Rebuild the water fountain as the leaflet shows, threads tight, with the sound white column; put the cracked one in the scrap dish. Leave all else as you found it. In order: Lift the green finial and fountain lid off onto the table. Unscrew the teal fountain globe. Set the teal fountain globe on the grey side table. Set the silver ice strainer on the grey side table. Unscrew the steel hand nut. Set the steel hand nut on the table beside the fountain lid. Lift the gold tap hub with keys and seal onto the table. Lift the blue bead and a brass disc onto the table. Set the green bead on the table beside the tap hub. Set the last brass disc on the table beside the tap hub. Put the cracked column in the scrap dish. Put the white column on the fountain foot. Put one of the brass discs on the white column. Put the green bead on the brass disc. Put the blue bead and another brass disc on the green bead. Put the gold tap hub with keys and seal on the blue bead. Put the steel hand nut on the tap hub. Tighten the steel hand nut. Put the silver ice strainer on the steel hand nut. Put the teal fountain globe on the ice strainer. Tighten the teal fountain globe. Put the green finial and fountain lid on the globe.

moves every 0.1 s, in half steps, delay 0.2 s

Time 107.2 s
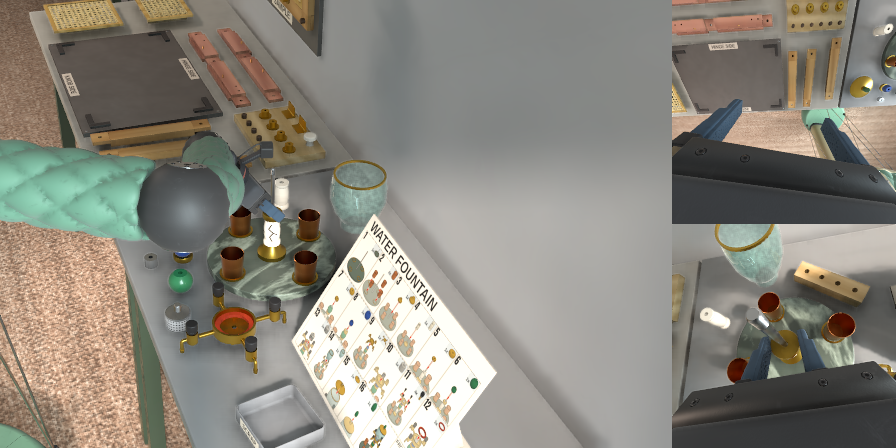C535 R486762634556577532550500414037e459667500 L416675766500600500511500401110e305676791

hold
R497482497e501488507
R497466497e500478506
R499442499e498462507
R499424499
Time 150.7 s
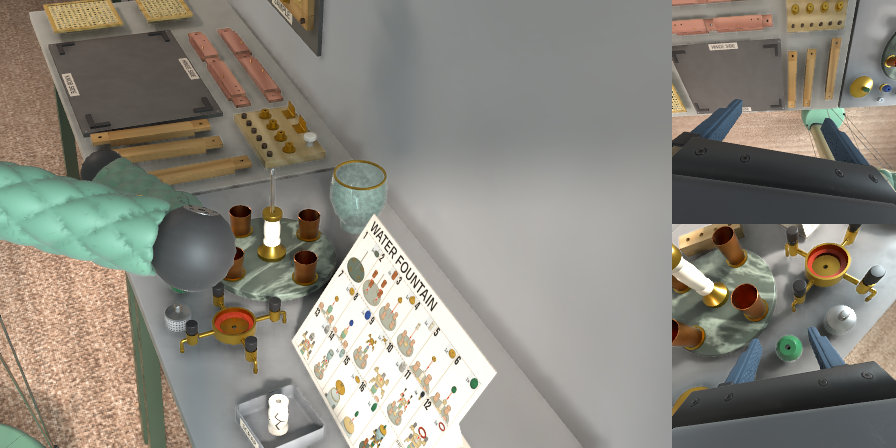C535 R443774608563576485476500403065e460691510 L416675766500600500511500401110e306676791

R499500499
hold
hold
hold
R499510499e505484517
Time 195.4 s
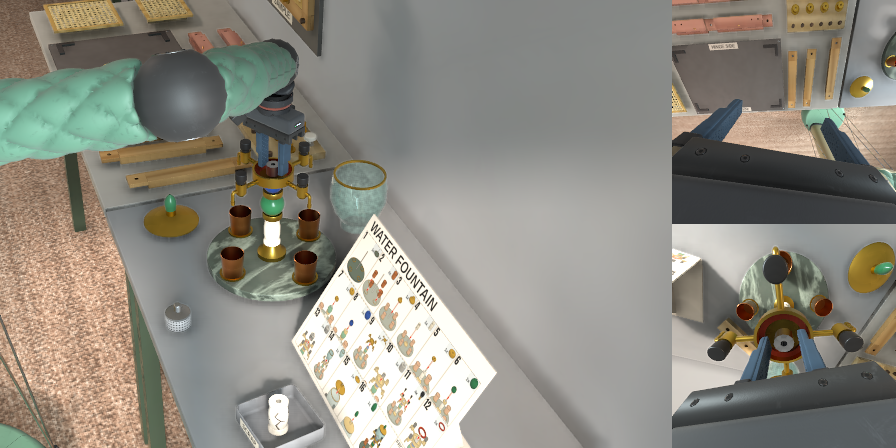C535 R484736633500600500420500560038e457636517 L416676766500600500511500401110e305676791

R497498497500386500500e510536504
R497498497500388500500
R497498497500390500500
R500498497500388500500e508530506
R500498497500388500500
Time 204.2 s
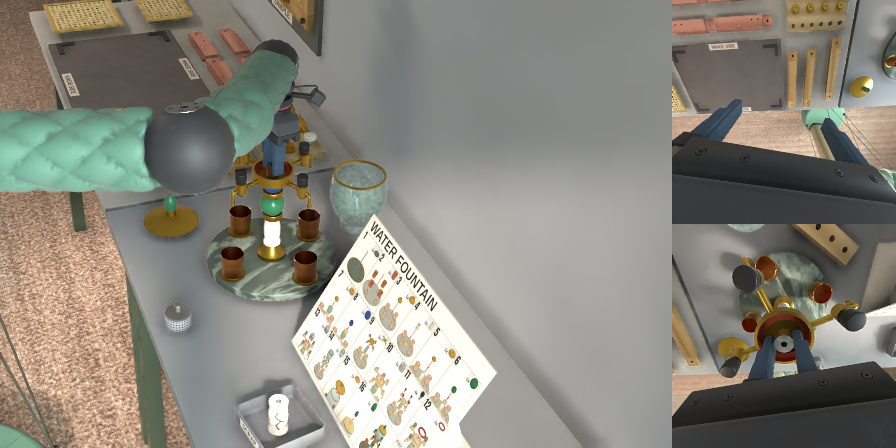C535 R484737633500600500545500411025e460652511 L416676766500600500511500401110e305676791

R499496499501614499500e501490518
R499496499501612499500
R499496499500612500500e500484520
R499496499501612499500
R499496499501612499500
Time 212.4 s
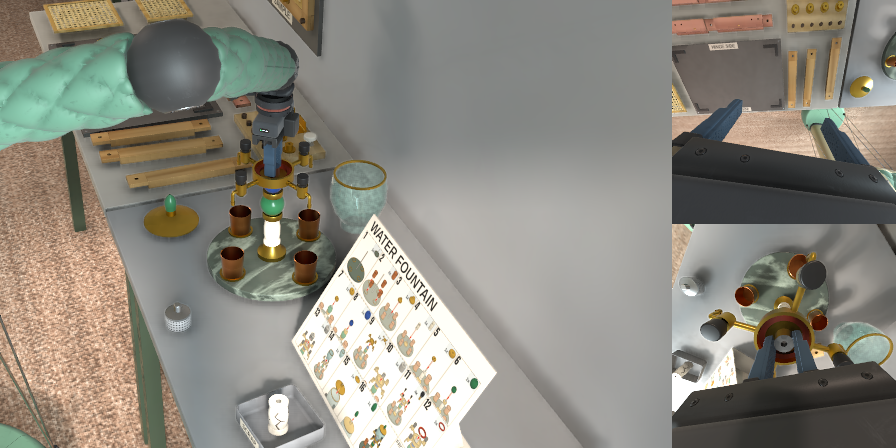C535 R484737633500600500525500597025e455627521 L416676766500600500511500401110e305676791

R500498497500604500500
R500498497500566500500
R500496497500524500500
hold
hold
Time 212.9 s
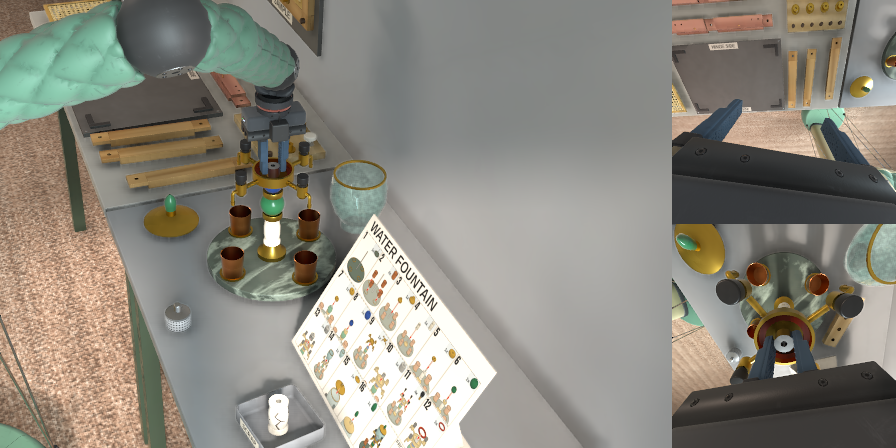C535 R484737633500600500594500533025e451619527 L416676766500600500511500401110e306676791

R497496497500500500500
hold
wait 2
R497496497500500500513
hold
hold
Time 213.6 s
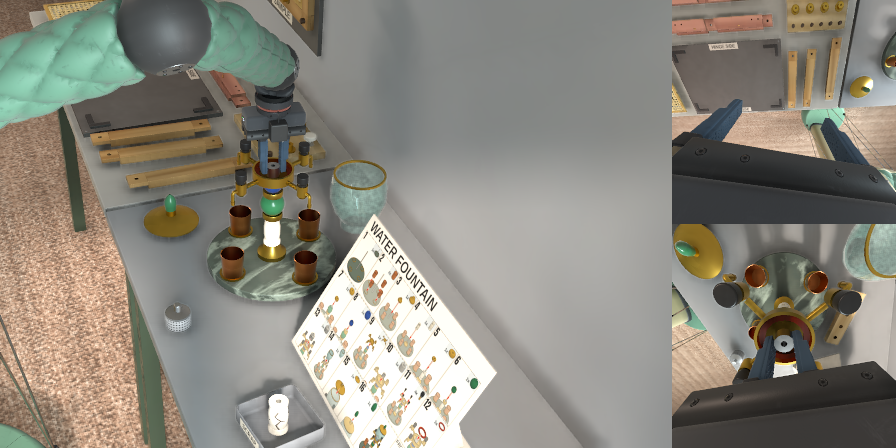C535 R484737633500600500596500528025e451618527 L416676766500600500511500401110e305676791

hold
R499498499500496500500
R499498499500462500500
R500498497500420500500
R500498497500396500500
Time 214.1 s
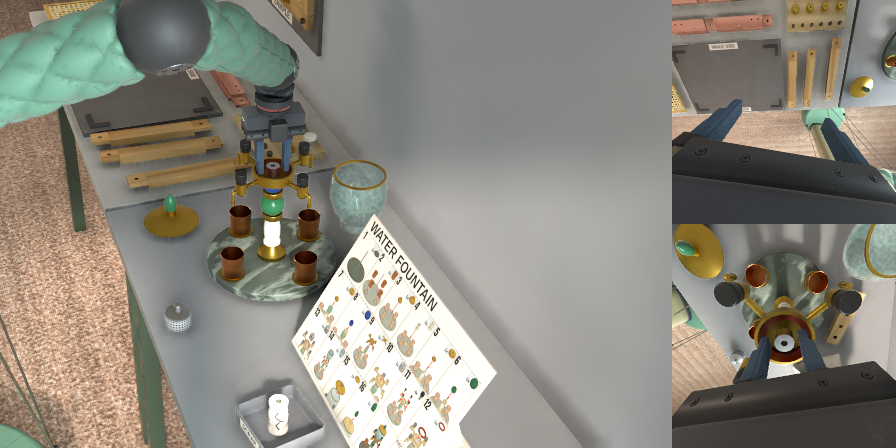C535 R484737633500600500596500529038e451618527 L416676766500600500511500401110e305676791

R500498497501390499500
R497498497501388499500e516544493
R497498497500388500500
R497496497500386500500
R497496497500386500500
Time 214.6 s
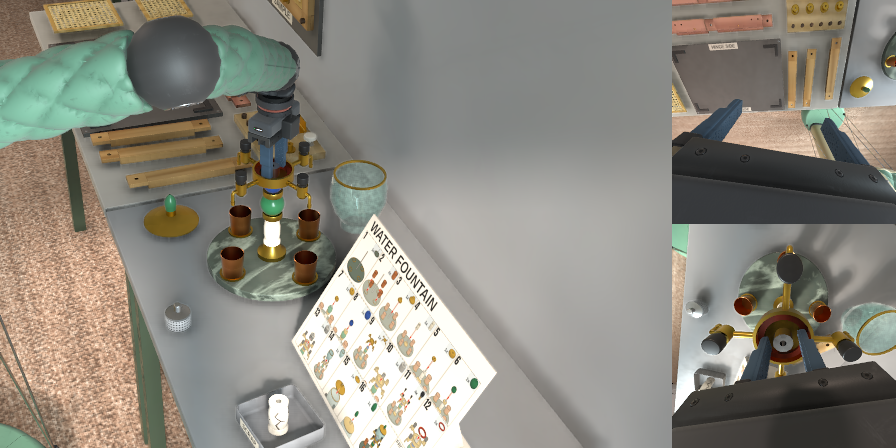C535 R484737633500600500538500593038e455628521 L416676766500600500511500401110e305676791

R499498499501386499500e513540499
R499498499501388499500
R499496499500388500500
R497498497500386500500e510536502
R497498497500388500500
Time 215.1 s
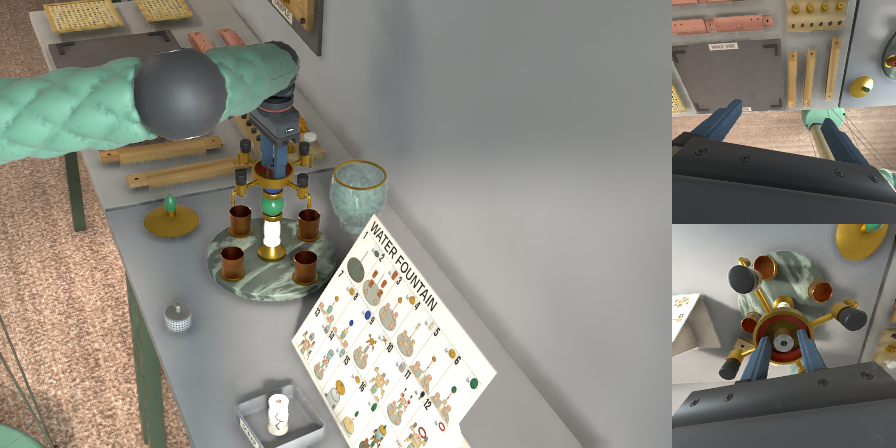C535 R484737633500600500447500585038e457637517 L416676766500600500511500401110e305676791

R497496497500386500500
R497498497500392500500e508532506
R500498497501400499462
R499496499501426499500
R497498497500464500500
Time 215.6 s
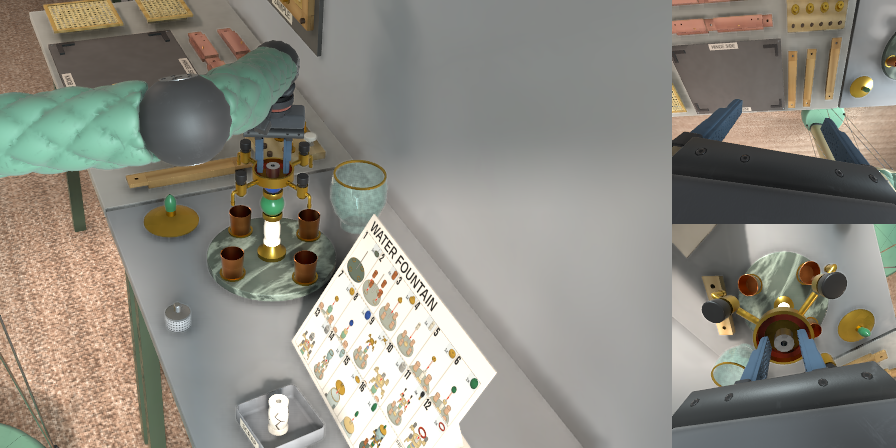C535 R484737633500600500401500489038e458644514 L416676766500600500511500401110e305676791

hold
hold
R500498497500532500500
R500498497500578500500e501490521
R499498499500606500500
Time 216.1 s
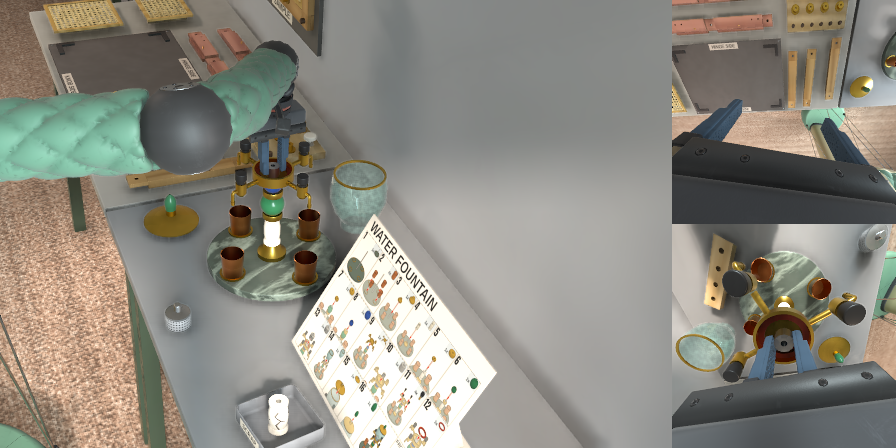C535 R484737633500600500411500455025e459646513 L416676766500600500511500401110e305676791

R499498499500614500500
R499498499500612500500e498482521
R500498497500614500500
R499498499500612500500
R499498499500614500500e497478525
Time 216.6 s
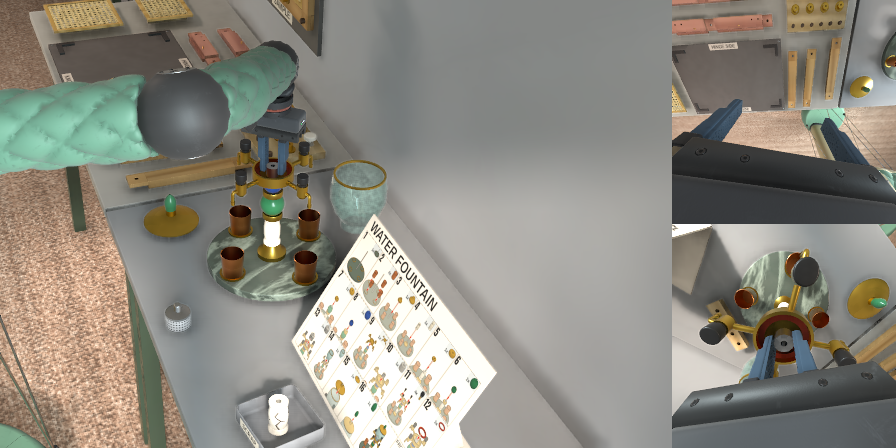C535 R484737633500600500405500531025e458640515 L416676766500600500511500401110e305676791

R499498499500612500500
R499498499500614500500
R499498499500614500500e495476530
R499498499500616500500
R499498499500614500500
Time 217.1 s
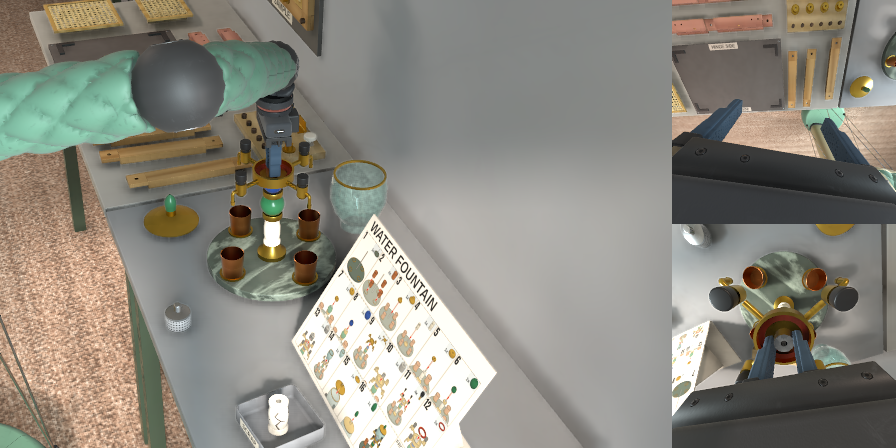C535 R484737633500600500488500599025e456633519 L416676766500600500511500401110e306676791

R499498499500616500500
R499498499500614500500e491468537
R497496500500610500500
R497496500500578500500
R499496499500534500500
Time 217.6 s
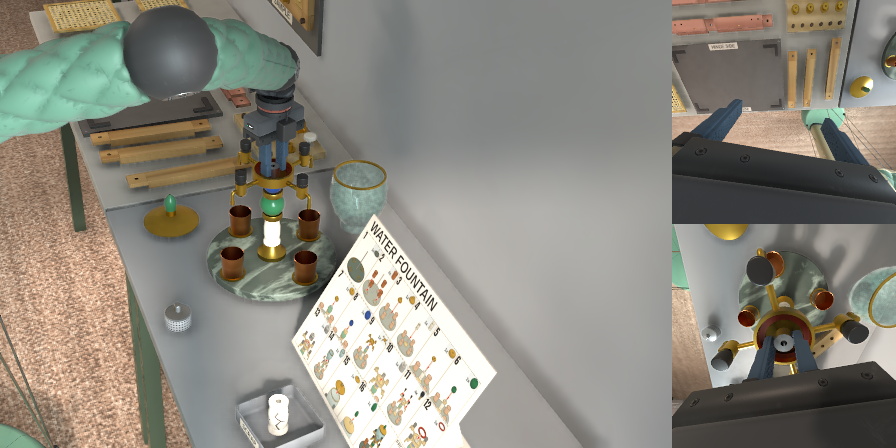C535 R484737633500600500573500568026e453623524 L416676766500600500511500401110e305676791

hold
hold
R500496497501500499513
hold
hold
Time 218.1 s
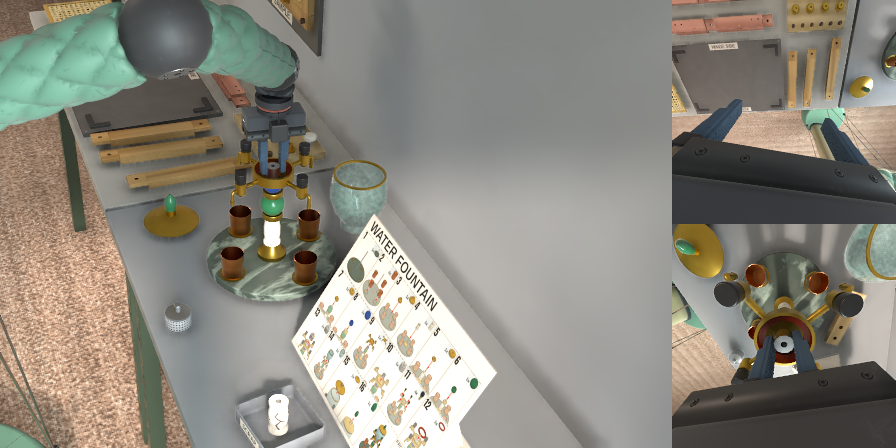C535 R484737633500600500596500529025e452620526 L416676766500600500511500401110e305676791

hold
R497496497500500500500
R497486497
R497472497
R496450496500498500500
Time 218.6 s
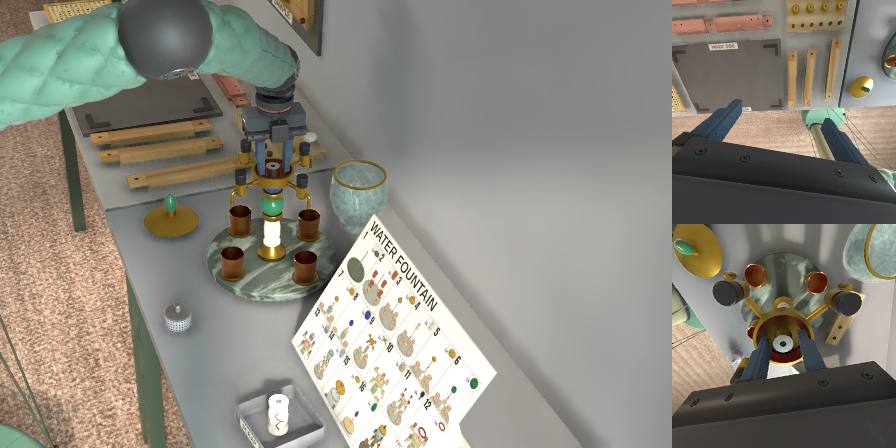C535 R484737633500600500596500529038e452619526 L416676766500600500511500401110e305676791

R492430491500494500500
R475432471500480500500
R457448444500458500493
R443470427500444500500
R439486423500440500500
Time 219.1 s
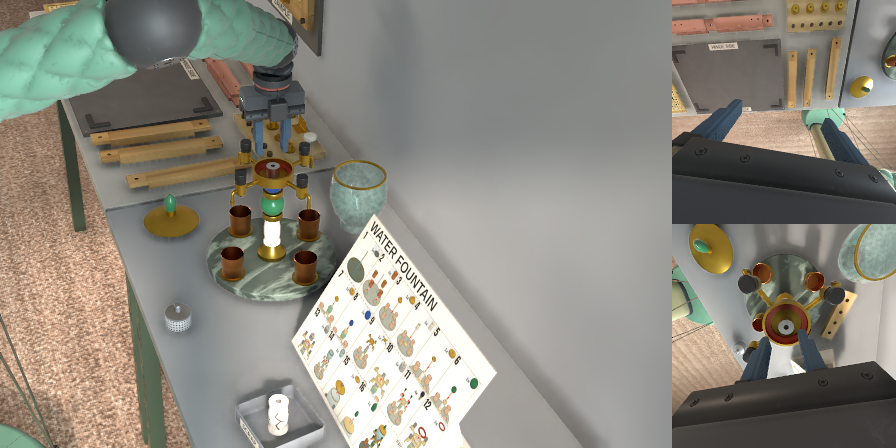C535 R482724631500600500593500536038e448613521 L416676766500600500511500401110e305676791

R438504421500440500500
R439516423500438500500e491520433
R442534428499442501500
R446554436499448501500
R453574443500456500500
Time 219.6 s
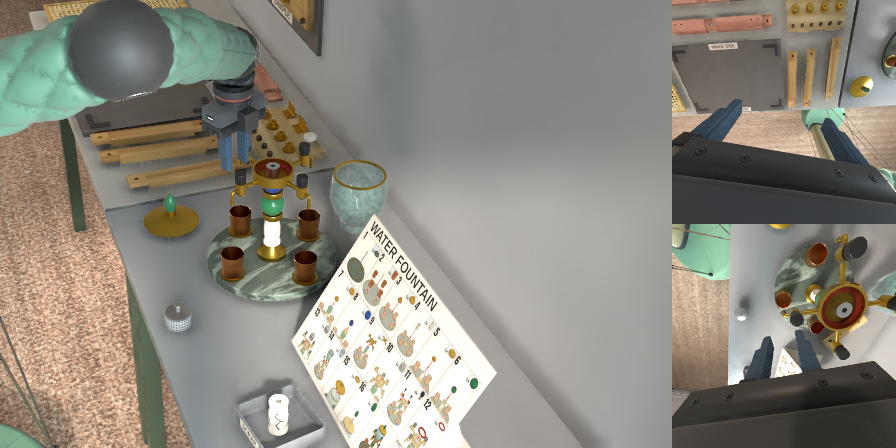C535 R468722613500600500565499576031e443613498 L416675765500600500511500401110e305676791

R460584450500462500500
R463590453500464500500e519550488
R464590454500466500500
R462588456500466500500e520582472
R461590454500464500500e519602465
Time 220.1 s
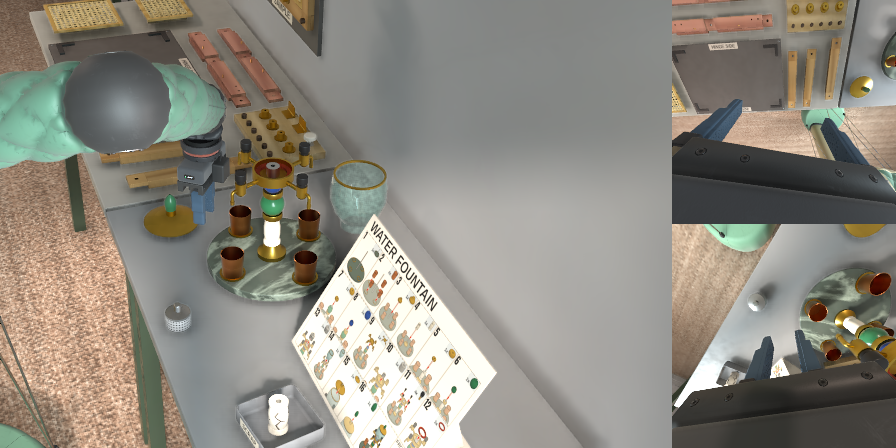C535 R455740598500600500527500596031e444624487 L416676766500600500511500401110e305676791

R465586456500466500500e513608456
R468582459500470500500e509600463
R476564470500478500500
R485544481500486500500e506552492
R493520493e504538496
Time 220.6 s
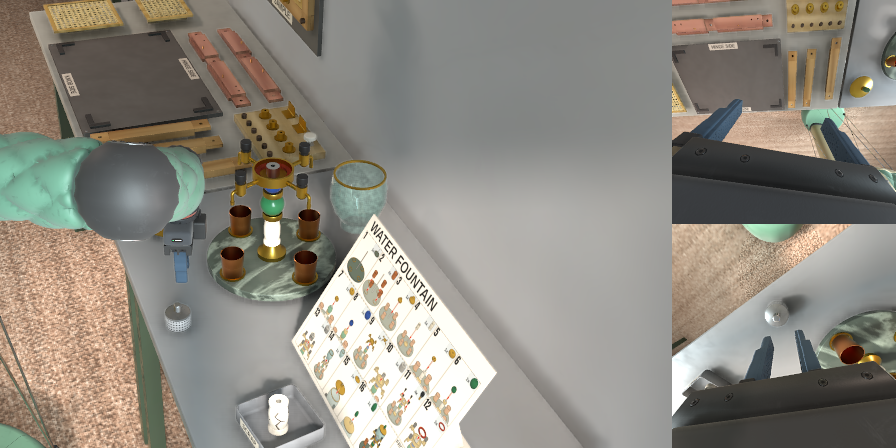C535 R445766585500600500493500600031e447648476 L416676765500600500511500401110e305676791

Re503522497
hold
R497498497
hold
hold
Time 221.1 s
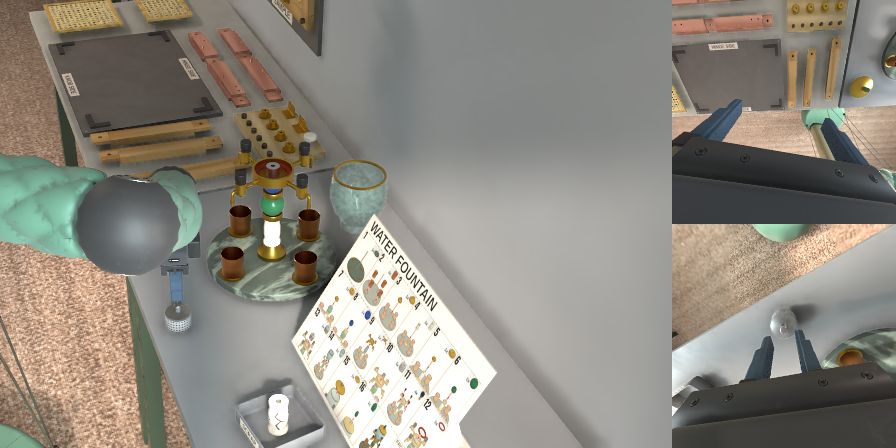C535 R443773583500600500486500599031e447655473 L416676766500600500511500401110e305676791

R499506499
R499518499
R499532499
R499540499
R497536500
R499524499501500499469e506532506
